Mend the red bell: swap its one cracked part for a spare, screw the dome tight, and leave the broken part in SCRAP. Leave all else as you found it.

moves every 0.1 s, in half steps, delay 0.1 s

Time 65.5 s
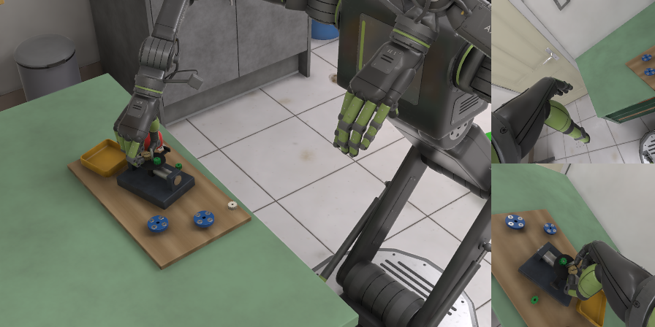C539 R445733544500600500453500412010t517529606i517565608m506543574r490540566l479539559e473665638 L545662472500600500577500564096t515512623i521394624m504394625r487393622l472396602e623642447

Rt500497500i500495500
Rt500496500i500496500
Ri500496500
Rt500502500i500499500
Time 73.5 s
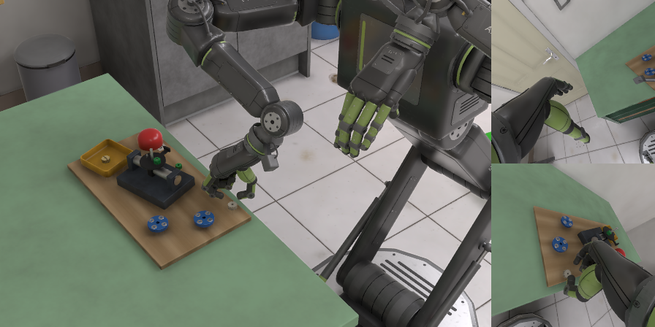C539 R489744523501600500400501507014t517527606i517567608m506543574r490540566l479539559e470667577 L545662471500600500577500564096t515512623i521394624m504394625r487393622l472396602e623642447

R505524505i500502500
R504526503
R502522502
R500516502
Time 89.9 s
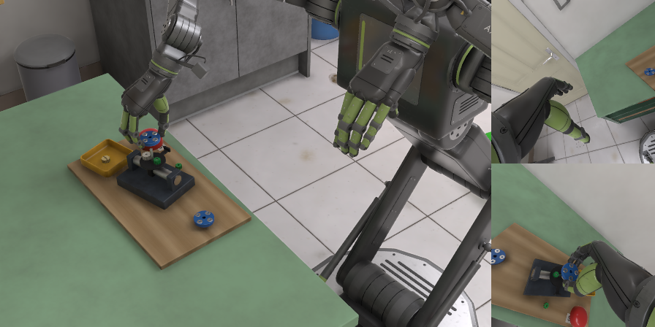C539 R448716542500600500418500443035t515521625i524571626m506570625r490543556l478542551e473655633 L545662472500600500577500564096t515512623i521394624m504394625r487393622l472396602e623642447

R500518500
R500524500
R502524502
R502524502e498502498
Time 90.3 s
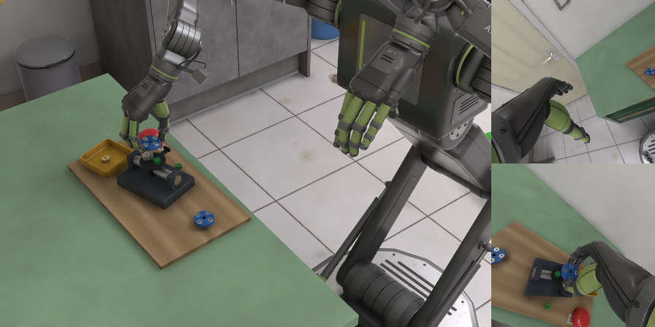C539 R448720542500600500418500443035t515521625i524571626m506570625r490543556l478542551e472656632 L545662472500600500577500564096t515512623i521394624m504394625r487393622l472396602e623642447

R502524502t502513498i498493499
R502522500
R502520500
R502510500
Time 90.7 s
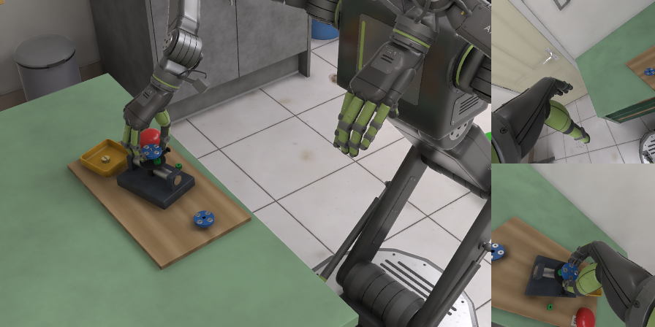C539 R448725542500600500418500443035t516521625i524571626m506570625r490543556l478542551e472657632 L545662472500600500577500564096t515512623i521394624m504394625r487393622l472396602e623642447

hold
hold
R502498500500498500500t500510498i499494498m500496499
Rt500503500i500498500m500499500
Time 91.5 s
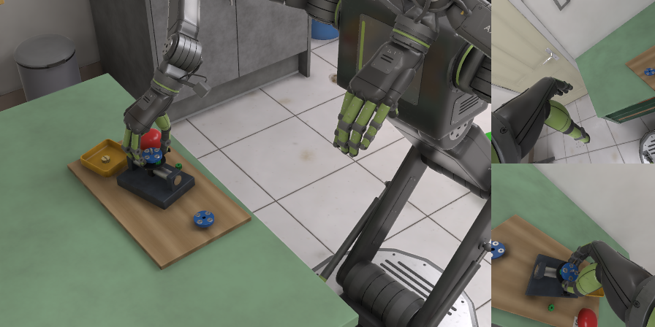C539 R448727542501600500418500442039t516519625i523573626m506572625r490543556l478542551e472658631 L545662472500600500577500564096t515512623i521394624m504394625r487393622l472396602e623642447

R501458504t499496500i500506500m500506500r500499503l500499503
R502448514500502500500r500498507l501498506
R494460546500508500500i500500499r500499504l500500503
R488482579500516500500m501500500r500500504l500500503
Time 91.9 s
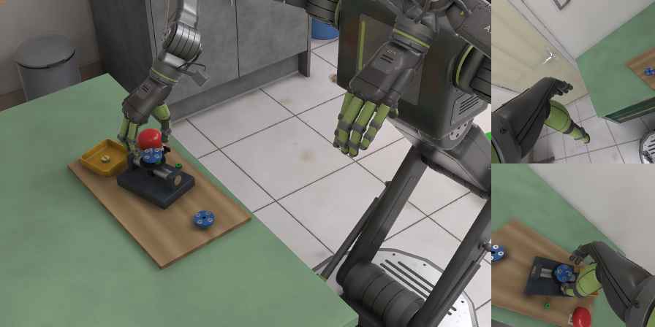C539 R448720543500600500418500443052t515514625i523580626m506579625r490542560l478540554e473656634 L545662472500600500577500564096t515512623i521394624m504394625r487393622l472396602e623642447

R485502597500522500500i500499500r500500502l500500502
R485516597500524500500r500500502
R486530591502524500500
R487540585502524498500t500501500r500500502l501500501
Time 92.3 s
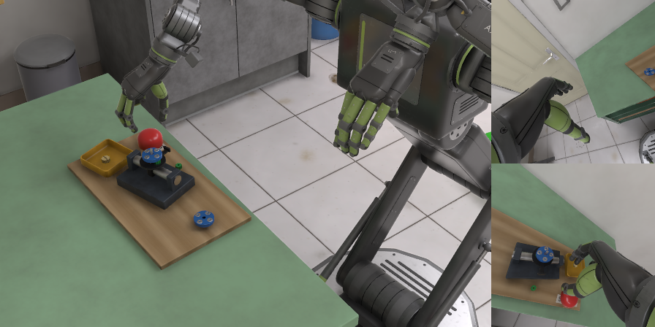C539 R445719562500600499411500455051t515513625i523579625m507579625r490541564l478540558e480663649 L545662472500600500577500564096t515512623i521394624m504394625r487393622l472396602e623642447

R489550573500520498500r500499501
R492556559500516500500r500499501
R496552536502512502500l500499501
R500536514
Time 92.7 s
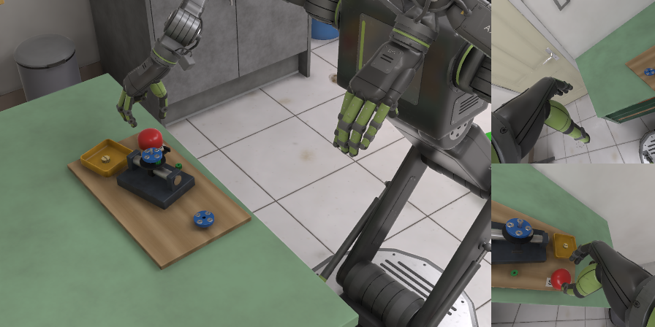C539 R442730578501600500405501469050t515514625i523579626m507579625r490540566l479540559e488671659 L545662472500600500577500564096t515512623i521394624m504394625r487393622l472396602e622642447

R502516502500502500500
R502504498
hold
hold
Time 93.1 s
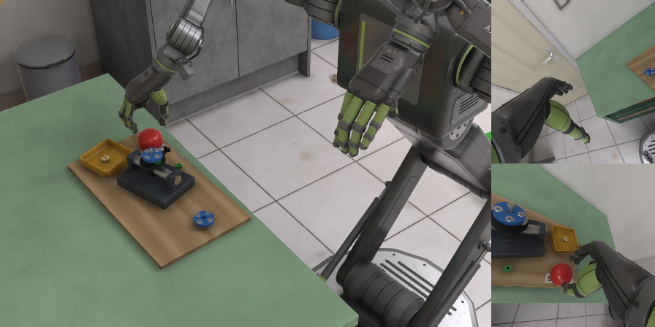C539 R442735580501600500404500472050t515514625i523579626m507579625r490540566l479539560e488671659 L545662472500600500577500564096t515512623i521394624m504394625r487393622l472396602e622642447

R502508500t500494500i500506500m500506500
R502520500t500492500i500509500m500508500
R500532500
R500534500
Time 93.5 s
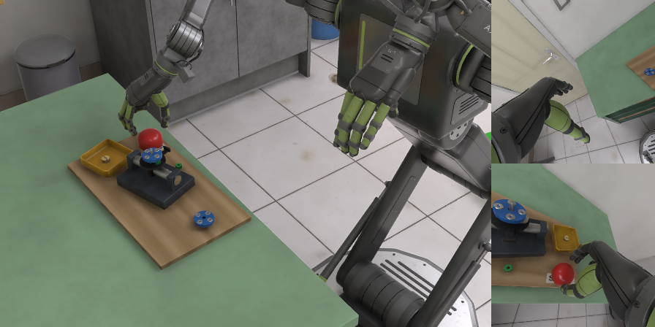C539 R442737580501600500404501472059t515510625i523584626m507584625r490540566l479539560e487671659 L545662472500600500577500564096t515512623i521394624m504394625r487393622l472396602e622642447

R502528500
R502520500
R502510500
hold
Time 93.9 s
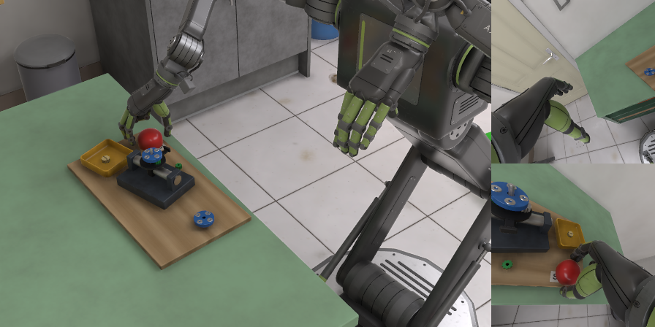C539 R442744580501600500404501472066t515506625i523588626m507587625r490540566l479539560e486671657 L545662472500600500577500564096t515512623i521394624m504394625r487393622l472396602e622642447

hold
Rt500503500i500496500m500495500
R500494498
R500494498500498500500i500496500m500495500
Rt500503500i500496500m500495500
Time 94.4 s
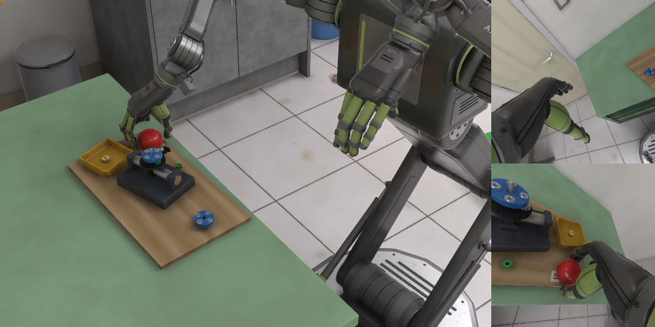C539 R441744580501600500404501472062t515508625i523585626m507584625r490540566l479539560e486671657 L545662472500600500577500564096t515512623i521394624m504394625r487393622l472396602e622642447

Ri500496500m500495500
Rt500503500i500495500m500495500
Rt500498500i500495500m499500500
Ri500495500
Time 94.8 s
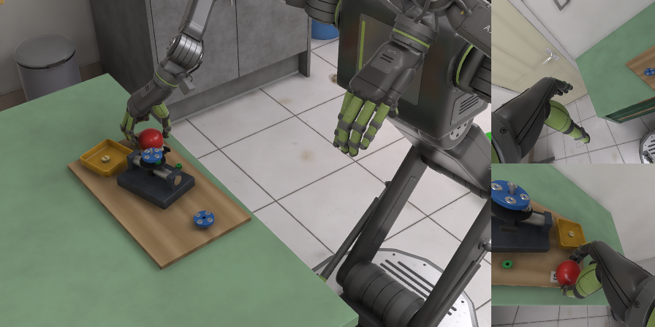C539 R441744580501600500404501471055t515510625i523580626m507579626r490540566l479539560e486671657 L545662472500600500577500564096t515512623i521394624m504394625r487393622l472396602e622642447

Rt500502500i500499500m500498500
Rt500511499i500498499m500494499r500500498l500501498
Rt501518498i500495499m500491498r500500497l501500497
R502496500t501518498i499492499m500492498l501500497
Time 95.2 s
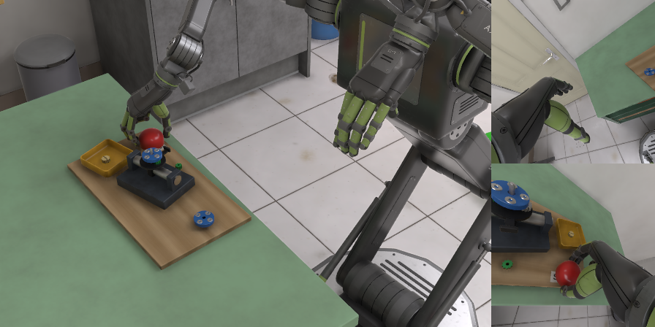C539 R441744580501600500404501471054t515509625i524578626m506578625r490540566l479539559e486671657 L545662472500600500577500564096t515512623i521394624m504394625r487393622l472396602e622642447

R504488501t501518498i499490499m500489498r500500497l501501497
R504474499r500500497l501500497
R503454494500492502500l500500498
R504436487500484500500r500500497l500500498
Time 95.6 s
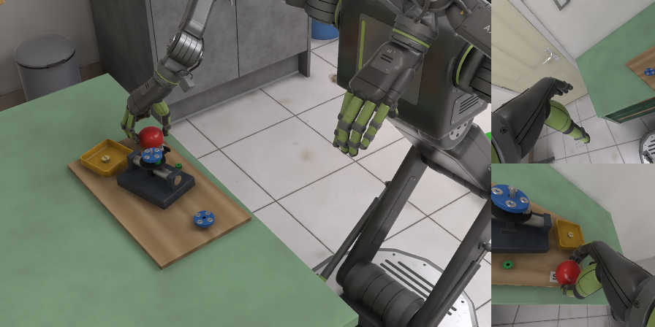C539 R442742579501600500404501471051t516511625i524578625m506577626r490540562l479540555e487671658 L545662472500600500577500564096t515512623i521394624m504394625r487393622l472396602e622642447

R507422469500474500500
R510420451502466500500m500490497r500501497l500501498
R511426435500458500500
R513436423500456500500
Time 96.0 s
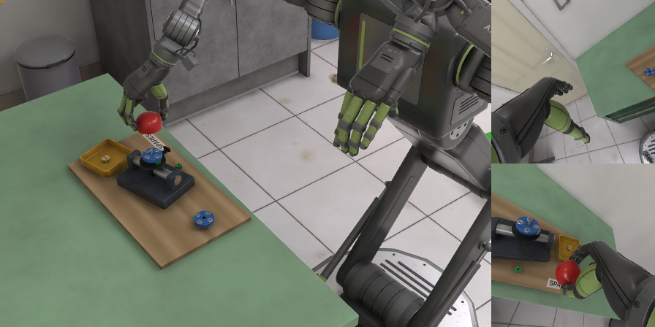C539 R443727573500600500411500455051t516511625i524578625m506577626r491540559l479540553e487670658 L545662472500600500577500564096t515512623i521394624m504394625r487393622l472396602e622642447

R514448417500456500500t500519498r499501499l500501499
R515456413500458500500
R517466412500462500500
R517480414500468500500r500501499l500501499
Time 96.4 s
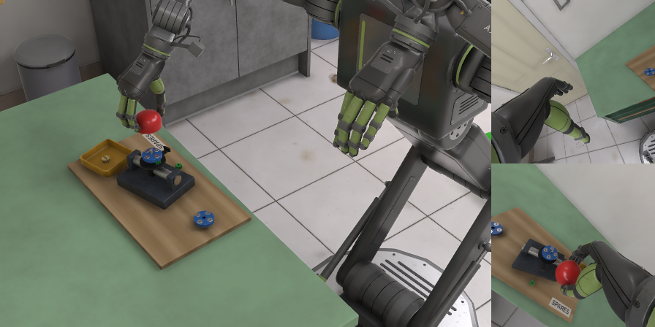C539 R445715556501600501430501429051t515511625i524577625m506577625r490541557l478541552e479664648 L545662472500600500577500564096t515512623i521394624m504394625r487393622l472396602e622642447

R513500437498478502500
R508514465498490502500
R504512490498496500500
R502502500
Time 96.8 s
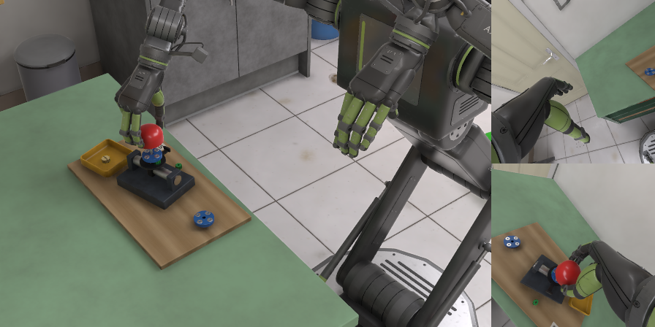C539 R448715542500600500443500418051t515511625i524577625m506577625r490542556l478542551e474660638 L545662471500600500577500564096t515512623i521394624m504394625r487393622l472396602e622642447

hold
hold
R502508498
R502520498
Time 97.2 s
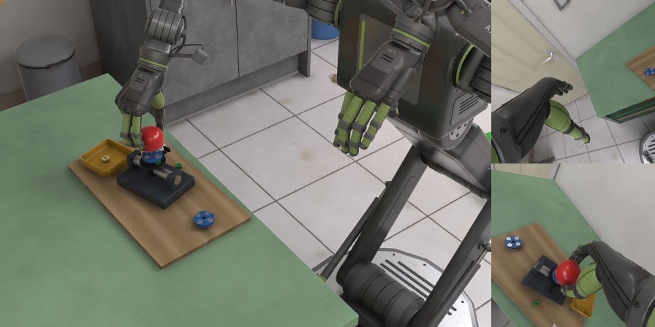C539 R448716542501600500444500417051t515511625i524577625m506577625r490542556l478542551e474661638 L545662472500600500577500564096t515512623i521394624m504394625r487393622l472396602e623642447

R502528498
R502528500
R502526500
R502522500
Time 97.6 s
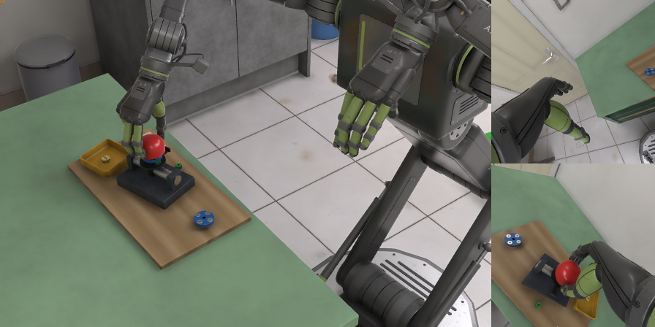C539 R448721542501600500444500417051t515511625i524577625m506577625r490542556l478542551e473662637 L545662472500600500577500564096t515512623i521394624m504394625r487393622l472396602e623642447

R502520500
R502516500
hold
hold
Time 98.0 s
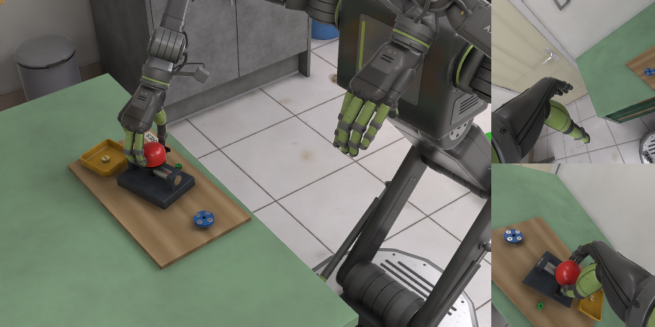C539 R448726541501600500444500417051t515510625i523577625m506576625r490542556l478542551e473664637 L545662472500600500577500564096t515512623i521394624m504394625r487393622l472396602e623642447

hold
R500502502502520500500t502521497i499491499r500501500
R500502502502544500500t502522497i499490499m500490498
R502504502500572500500e487506471
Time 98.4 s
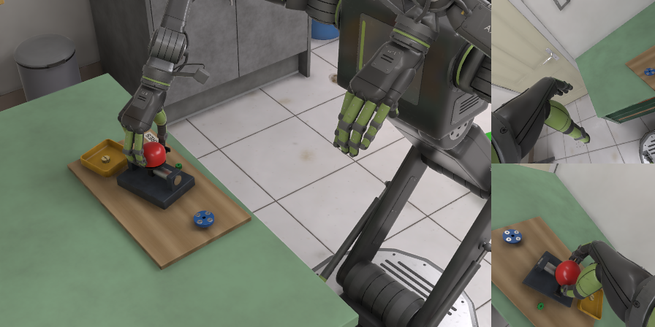C539 R448726542501600500439500420051t515510625i524577625m506576625r490542556l478542551e473664636 L545662472500600500577500564096t515512623i521394624m504394625r487393622l472396602e622642447

R501504504500596500500
R499502504500608500500
R499502504502610500500
R501502504502610500500e481486397
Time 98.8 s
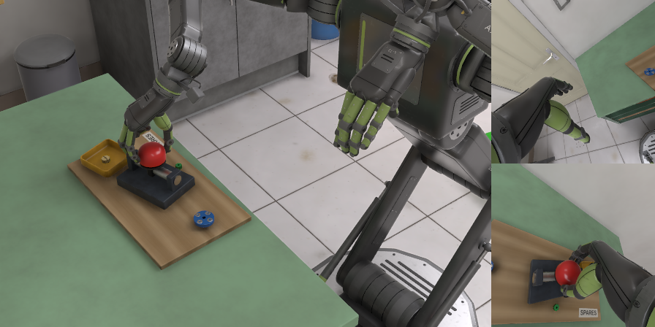C539 R448726542501600499404501472051t515511625i523577626m506576625r490543556l478542551e469664626 L545662472500600500577500564096t515512623i521394624m504394625r487393622l472396602e622642447

R501502504502610500500
R503502505502610500500e494494404
R503502505500610500500e503478403
R503500505500610500500e512456409
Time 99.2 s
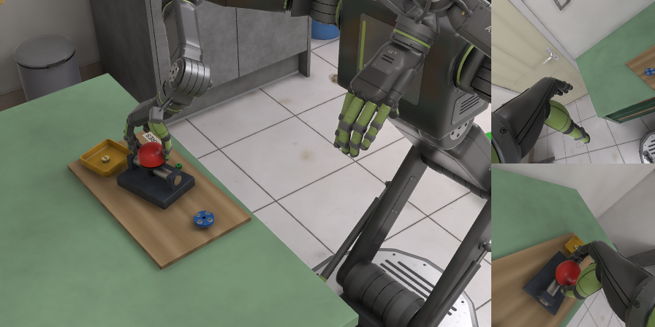C539 R448726543501600500413501550051t515510624i523577626m506576625r490543556l478542551e466662605 L545662471500600500577500564096t515512623i521394624m504394625r487393622l472396602e622642447

R504500503500610500500e517458416
R504500503500610500500e515480434
R504498503500610500500
R504500503500610498500
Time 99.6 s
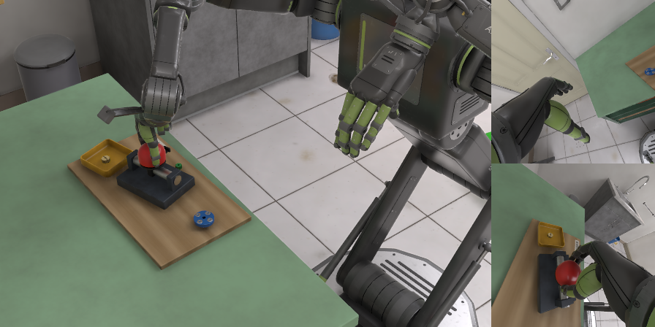C539 R448726543500600500476500597051t515510624i523577626m506576625r490543556l478542551e469654589 L545662471500600500577500564096t515512623i521394624m504394625r487393622l472396602e623642447

R504500501498610498500
R504500501498610500500
R504500501498610500500
R502500500498610500500
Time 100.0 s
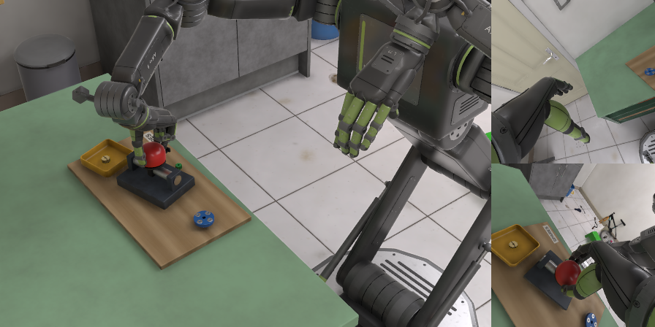C539 R449726543500600500554500584051t515510624i523577626m506576625r490543556l478542551e469661584 L545662471500600500577500564096t515512623i521394624m504394625r487393622l472396602e623642447

R502500498498610500500e491508541
R502500498498610500500
R500500500498610500500
R500500500498610500500
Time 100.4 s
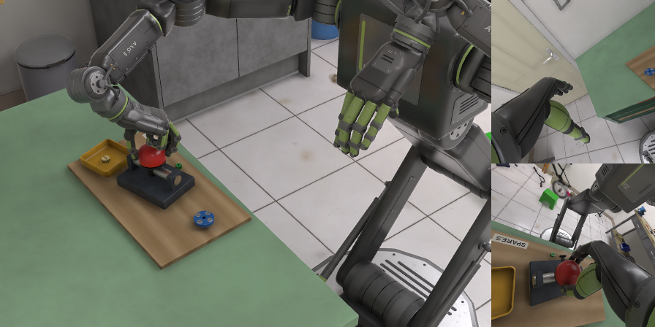C539 R449726542500600500598500520051t515510624i523577626m506576625r490543556l478542551e467663593 L545662472500600500577500564096t515512623i521394624m504394625r487393622l472396602e623642447

R500500500498610500500
R498500500498608500500
R498500500498606500500
R498500500498592500500
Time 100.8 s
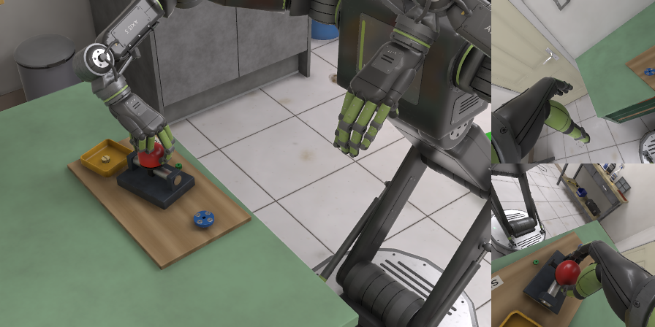C539 R449726541500600501582500443051t515510624i524577626m506576625r490543556l478542551e466663613 L545662472500600500577500564096t515512623i521394624m504394625r487393622l472396602e623642446

R500500500498570500500
R500500500498540500500
hold
hold
